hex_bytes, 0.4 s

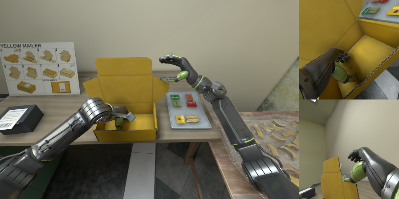R 54 242 463, -99 12 8, -4 -75 66, 60, tips 15 9 124, 21 85 125, 4 85 125, -12 84 122, -27 87 109. L -123 470 366, 1 100 1, -21 1 -98, 60, tips 15 -9 125, 21 -84 125, 4 -84 126, -13 -84 122, -27 -87 109. Base. Head -3 41. Camera 1353, 0 66 75, 100 0 0

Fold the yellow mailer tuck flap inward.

8087FE7FC8008008005F480080080080080080080080080080080080080080080080A8038B88098077E6617800800800800800800800800800800800800800800800800800800800800
